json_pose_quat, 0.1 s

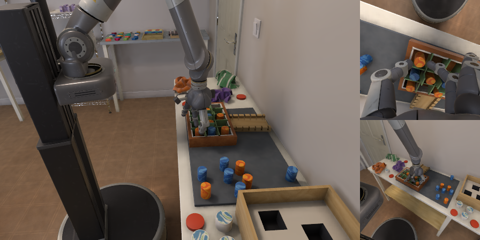R 466 -153 911, 0 0 -100, -4 100 0, 35, tips 0 -30 176, 30 112 168, 0 28 178, -30 104 172. Camera 198 -930 1453, 20 82 -53, 97 -26 -4
{"arm": {"position": [0.466, -0.153, 0.911], "rotation": [0.000, -0.018, 1.000, -0.002], "gripper": 0.035, "thumb": [0.000, -0.030, 0.176], "index": [0.030, 0.112, 0.168], "middle": [0.000, 0.028, 0.178], "ring": [-0.030, 0.104, 0.172]}}

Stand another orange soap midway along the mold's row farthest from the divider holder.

{"arm": {"position": [0.464, -0.159, 0.935], "rotation": [0.001, -0.018, 1.000, -0.002], "gripper": 0.040, "thumb": [0.000, -0.033, 0.176], "index": [0.030, 0.117, 0.164], "middle": [0.000, 0.031, 0.178], "ring": [-0.030, 0.119, 0.162]}}
